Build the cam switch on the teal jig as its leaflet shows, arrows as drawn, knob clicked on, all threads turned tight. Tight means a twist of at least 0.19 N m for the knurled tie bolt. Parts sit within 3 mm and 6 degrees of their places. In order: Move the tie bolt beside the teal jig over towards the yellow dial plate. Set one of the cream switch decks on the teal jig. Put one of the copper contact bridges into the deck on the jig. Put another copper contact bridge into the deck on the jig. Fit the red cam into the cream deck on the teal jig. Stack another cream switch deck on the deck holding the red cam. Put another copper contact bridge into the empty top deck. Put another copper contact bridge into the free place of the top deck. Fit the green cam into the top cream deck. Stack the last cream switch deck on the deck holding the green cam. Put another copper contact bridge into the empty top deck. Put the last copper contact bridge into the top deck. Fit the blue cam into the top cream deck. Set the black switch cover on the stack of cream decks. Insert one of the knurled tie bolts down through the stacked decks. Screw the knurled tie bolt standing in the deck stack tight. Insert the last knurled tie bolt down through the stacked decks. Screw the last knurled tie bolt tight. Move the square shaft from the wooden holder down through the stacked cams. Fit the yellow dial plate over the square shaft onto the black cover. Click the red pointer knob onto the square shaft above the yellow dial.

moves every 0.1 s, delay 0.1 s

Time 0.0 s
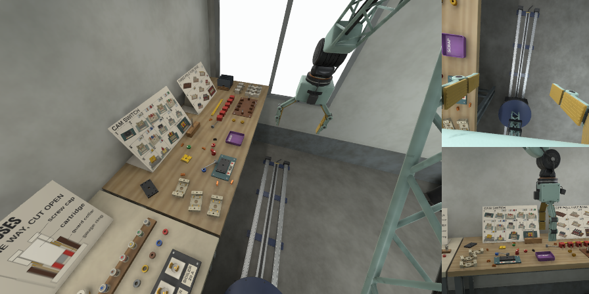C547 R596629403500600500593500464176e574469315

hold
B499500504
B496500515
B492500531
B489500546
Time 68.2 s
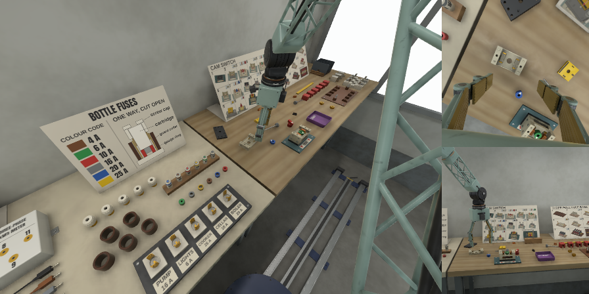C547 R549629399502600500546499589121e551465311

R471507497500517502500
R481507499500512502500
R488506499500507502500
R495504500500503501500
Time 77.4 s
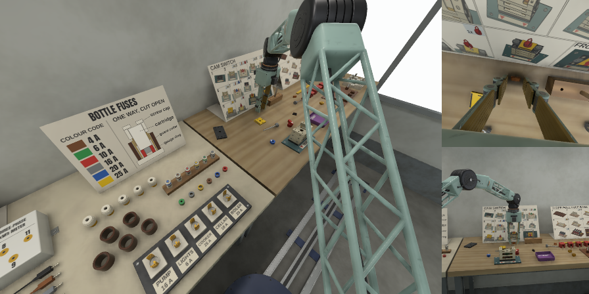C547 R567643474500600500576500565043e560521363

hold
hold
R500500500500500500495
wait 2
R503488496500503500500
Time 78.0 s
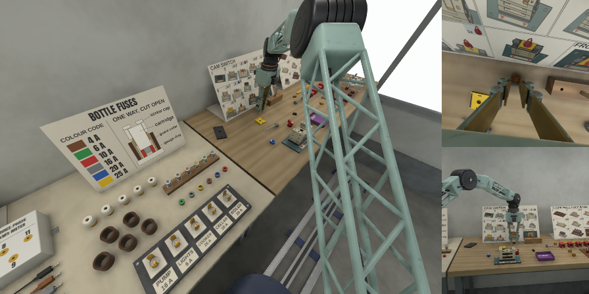C547 R567643474500600500576500565022e560521363

R507475490500507500500
R514466477501514500500
R520468467500522500500
R525472459499527500500
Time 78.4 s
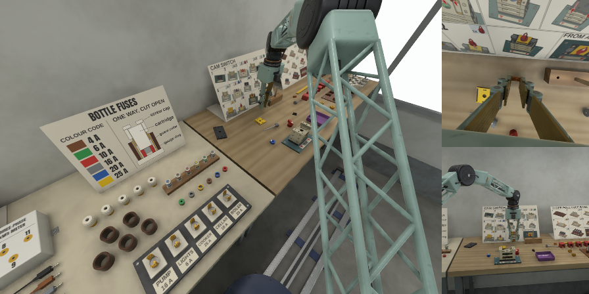C547 R569635469500600501582500557022e562512357

R528477456498529500500
R528482454498530500500
R529484454498530500500
R529486454498531500500
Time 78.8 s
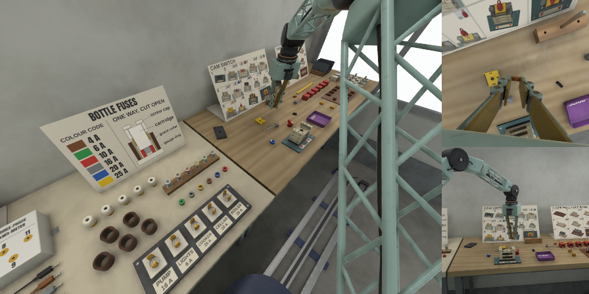C547 R580625451500600502598499519022e567493342

R529487454498531500500
R529489453497531500500
R529491453497531500500
R528494455498530500500
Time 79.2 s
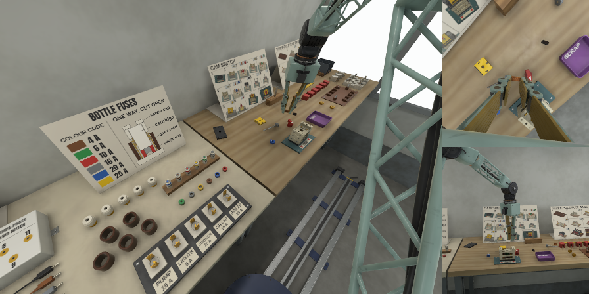C547 R592620431500600502596500473022e572479328

R527495457498528500500
R524498463498525500500
R520501470498521500500
R514507479498514500500
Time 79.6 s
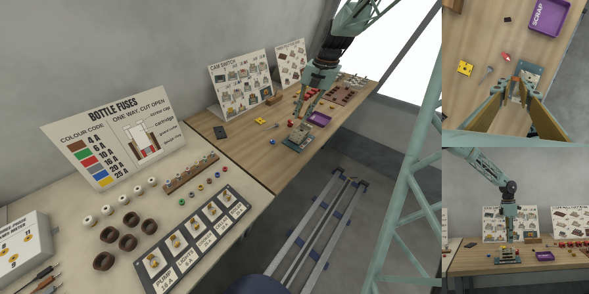C547 R603618413500600502577502436022e577470315

R509510487498508499500
R504513495498504499500
R501512498
R500507500
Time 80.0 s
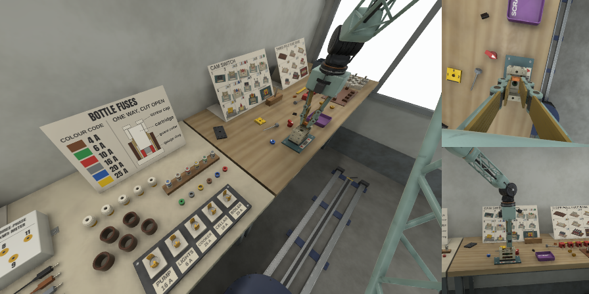C547 R607622407500600500567500426022e580470314

hold
R500500501
hold
hold
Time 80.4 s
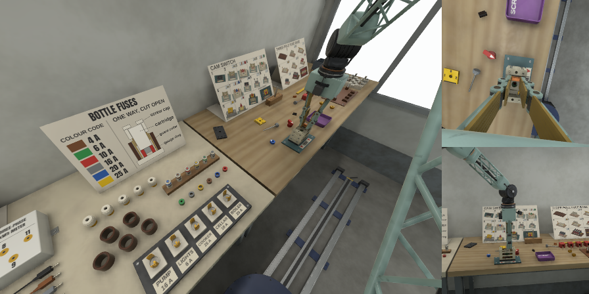C547 R607623407500600500567500426022e580470315

hold
R500501500
R500503500
R500505500
R500506500
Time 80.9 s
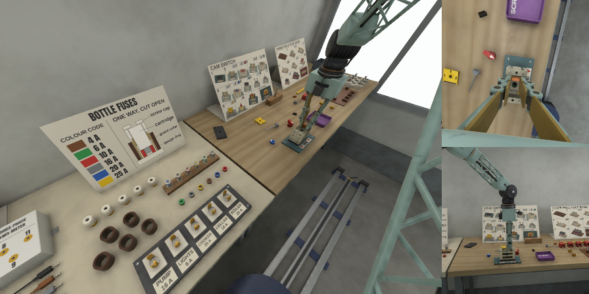C547 R607624407500600500567500426022e580471315

R500506500
R500506500
hold
hold
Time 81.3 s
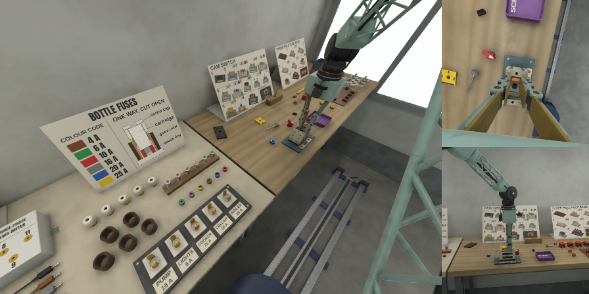C547 R607627407500600500567500426022e580472316

hold
R500501500500500500510
R500501500500500500506
hold
hold
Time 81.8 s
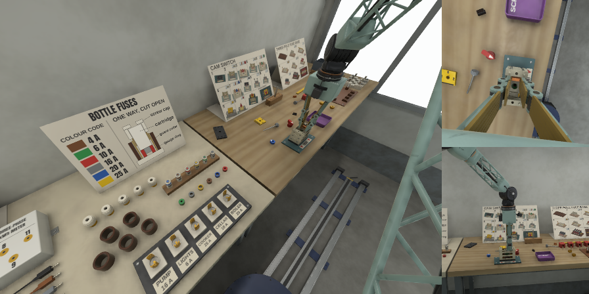C547 R607627407500600500567500426026e580472316

R500493500
R500482500
R500472500
R500470500
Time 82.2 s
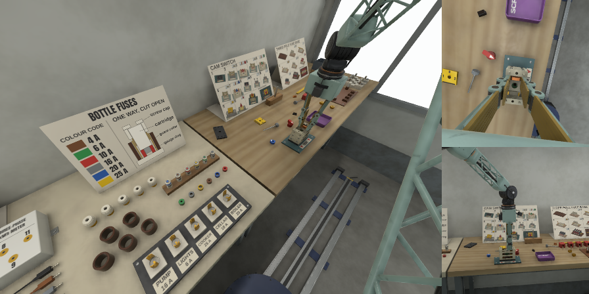C547 R607624407500600500567500426028e580470315

R500475500
R500482500
R500490500
hold
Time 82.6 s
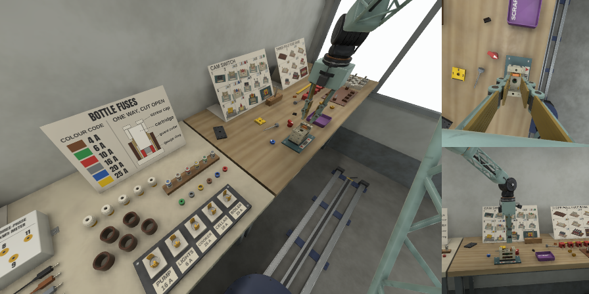C547 R607613407500600500567500426028e578467310

hold
hold
hold
B503499502
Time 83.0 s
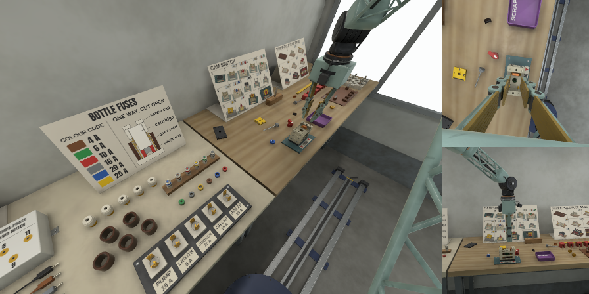C547 R607612407500600500567500426028e578467310

B511495508
B522488518
B534482527
B544476534
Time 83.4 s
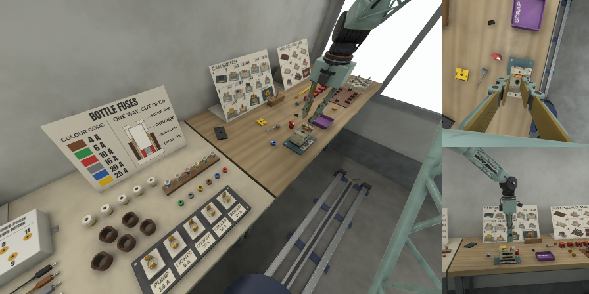C547 R607612407500600500567500426028e578466310

B551471540
B555467544
B555465545
B552464543
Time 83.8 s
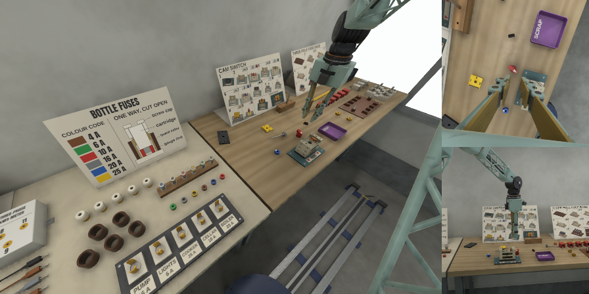C547 R607612407501600500567500426028e578466309

R500500500 B546465540
B539469535
B531475528
B521482520
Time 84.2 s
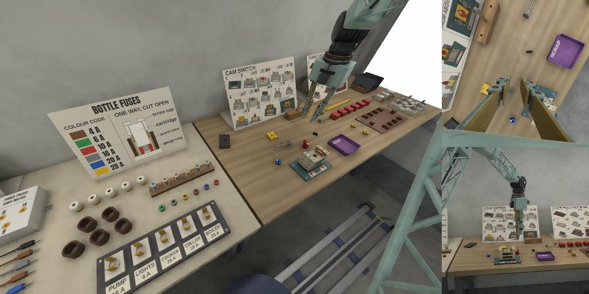C547 R607612407501600499567499426028e578467310

B510490511
hold
hold
hold
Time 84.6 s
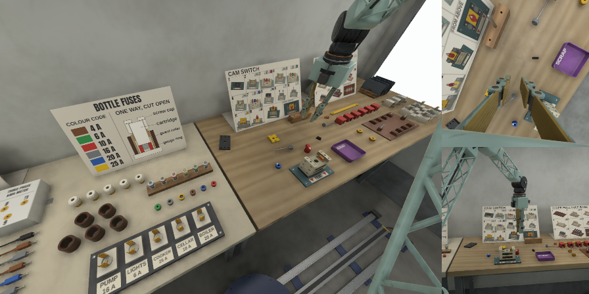C547 R607612407500600499567499426028e578467310

hold
hold
R501500501
R506498505500498500500
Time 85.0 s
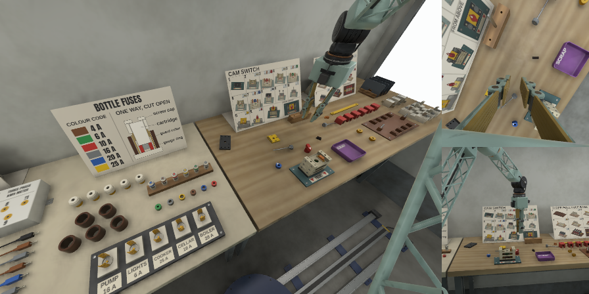C547 R607612407500600500567500426028e578467310

R513497511500495500500
R525501520500492500500
R535508529500489500500
R540514533500487500500
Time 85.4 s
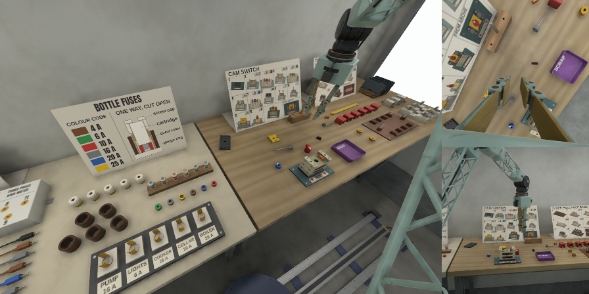C547 R613611411500600500572500430028e581469313

R541515534501486500500
R541516535501486499500
R541517535501486499500
R541518534502487499500
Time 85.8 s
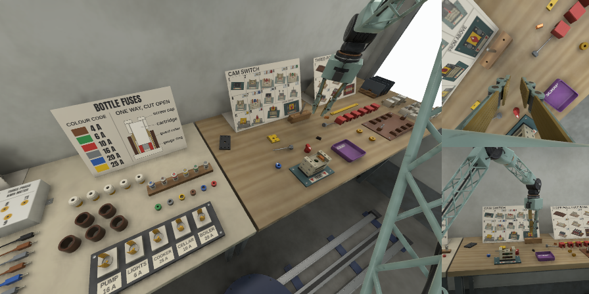C547 R630617425499600499584500446028e592483326

R541518534502487499500
R541519534502487499500
R540520534502486499500
R539520533502487498500
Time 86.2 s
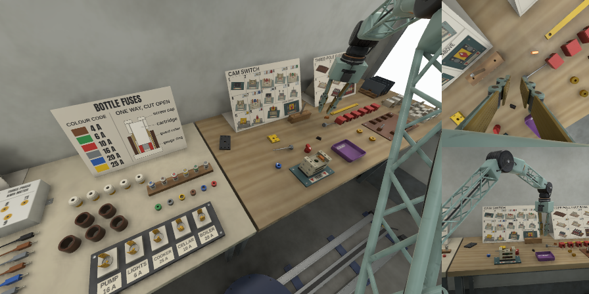C547 R647624439499600498593501463028e604500338

R536519531502488498500
R531518526502490499500
R524515520502492499500
R516512515502495498500
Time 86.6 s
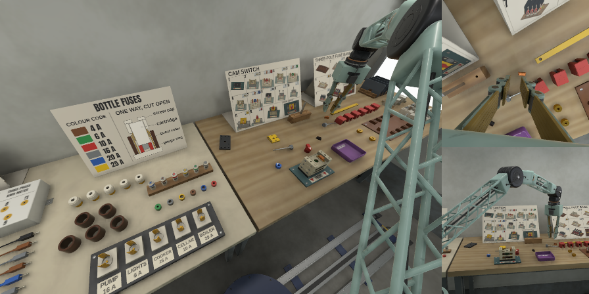C547 R662631451498600498598501480028e613520349

R510508509502497498500
R505504504
hold
hold
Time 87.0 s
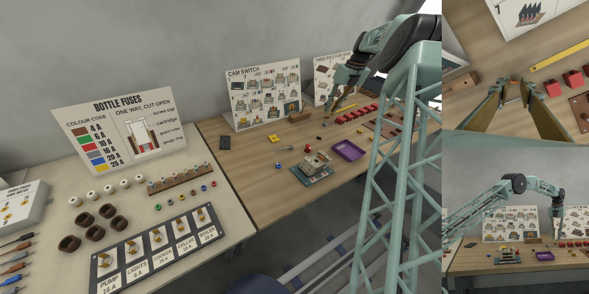C547 R667635455500600499599500485028e616528352

hold
R500496500500492500500
R500494500500484500500
R499495498500474500500
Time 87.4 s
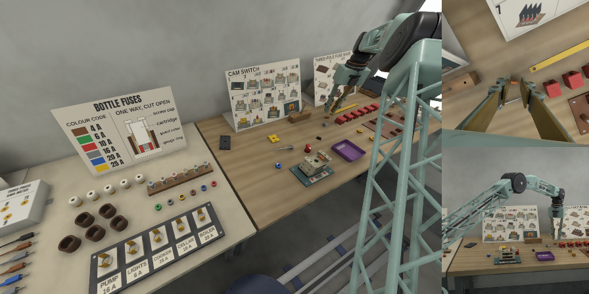C547 R667635455500600500599500489028e616527351

R499498497500466500500
R499499497500461500500
R499500497500461500500
R499501497500461500500
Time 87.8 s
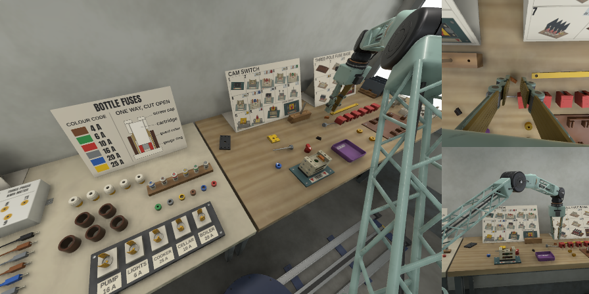C547 R667633454500600500594500535028e616525350

R499501498500461500500
R499501498500461500500
R499502497500462500500
R500502497500467500500
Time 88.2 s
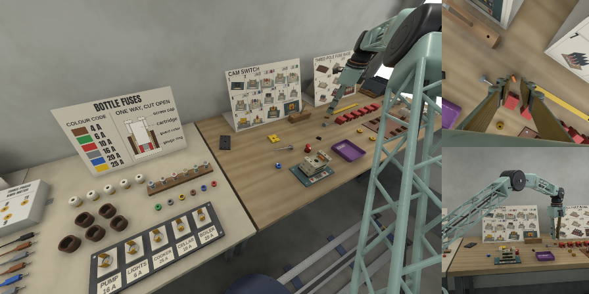C547 R666634453500600500559500581028e615523350

R500502498500473500500
R499502499500481500500
R499502499500489500500
R500501500500495500500
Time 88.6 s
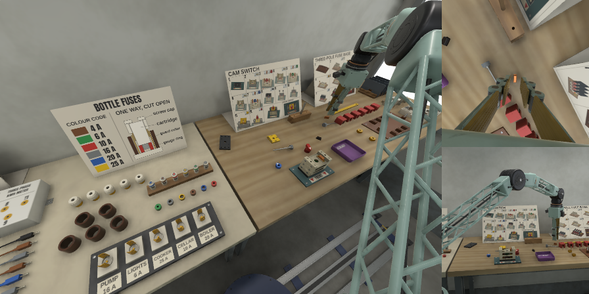C547 R666635452500600500522500598028e615522349

hold
hold
hold
R501509500
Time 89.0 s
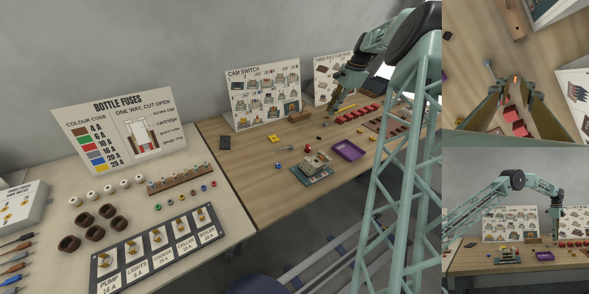C547 R666635452500600500517500599028e615522349

R501517500
R501521500
R500516499
R500512499
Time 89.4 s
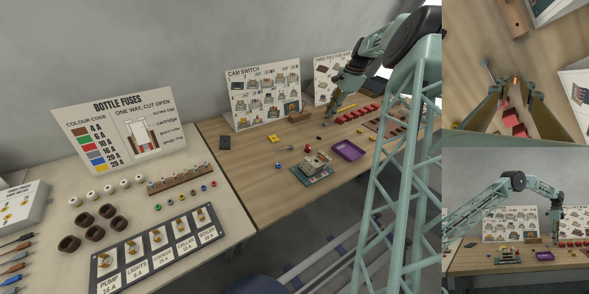C547 R666641452500600500517500598028e616525350

R500508500500500500478
R500504500
R500502500
hold
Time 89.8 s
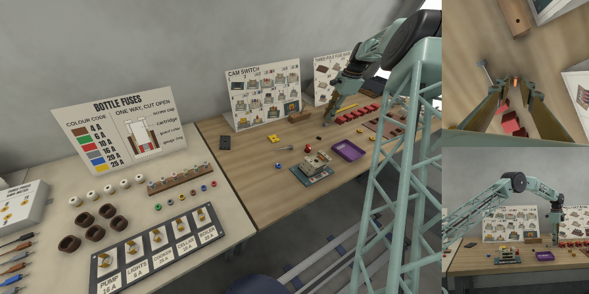C547 R666644452500600500517500598028e616526351

hold
hold
hold
hold
R497491494
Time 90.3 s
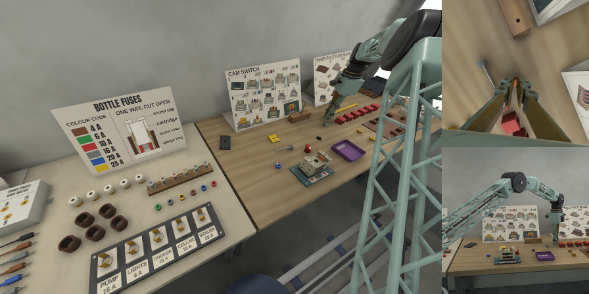C547 R666645452500600500517500598009e616526351

R492483486
R485477473
R480481463
R477485456
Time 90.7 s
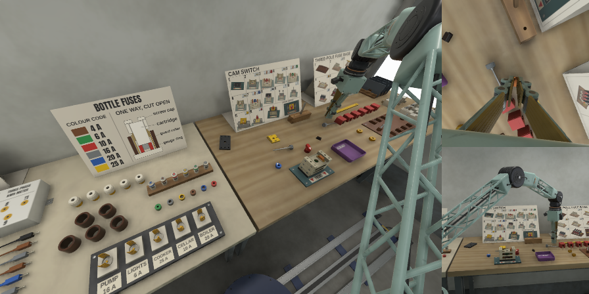C547 R663639446500600500517500598009e613516345

R476491455
R476500457
R478508461
R484515471
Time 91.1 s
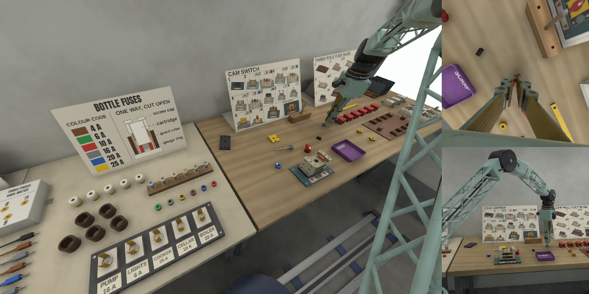C547 R653636428501600502517498598009e606495333

R491520482
R496520492
R499514497
R500507500
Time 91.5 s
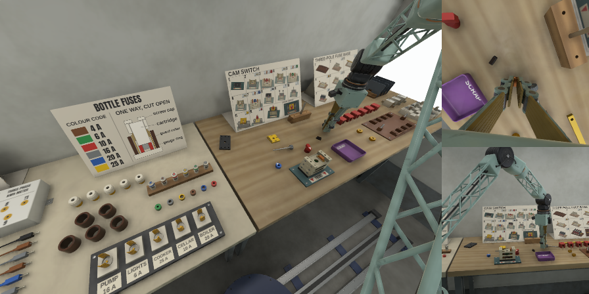C547 R648643419500600501517499598009e605492330

hold
hold
hold
R500500500500500500513
hold
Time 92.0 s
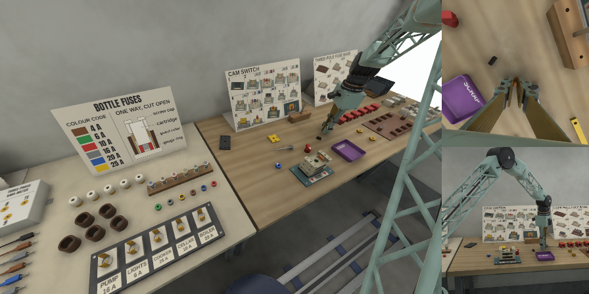C547 R648645419500600500517500598009e605494331

hold
hold
hold
hold
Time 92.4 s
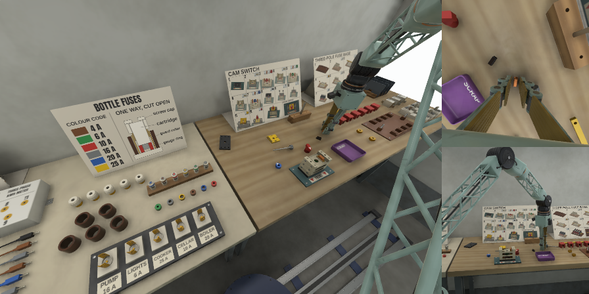C547 R648645419500600500517500598022e605493331

R500493500
R500482500
R500476500500506500500
R500479501500516500500
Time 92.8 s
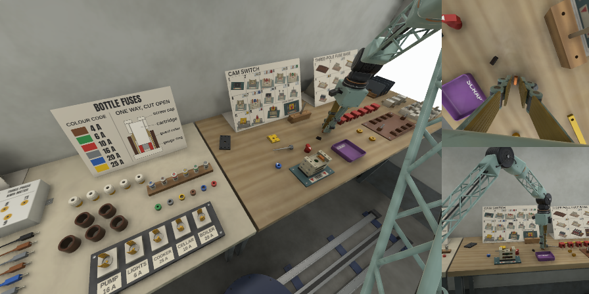C547 R648640419500600500518500598022e605492330

R500487501500526500521
R501491502500533500500
R501495502500537500500
R501498502500539500500
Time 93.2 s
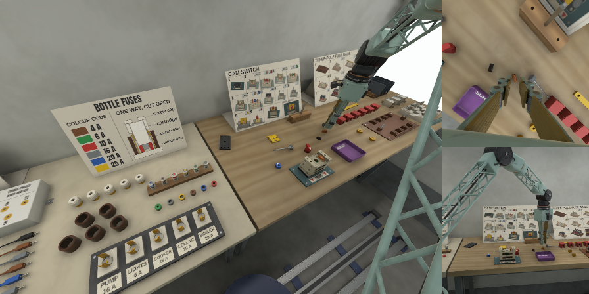C547 R648634420500600500555499583027e604489328

R500499501500538500500
R500500502500538501500
R500500502500538501500
R500501502500538500500
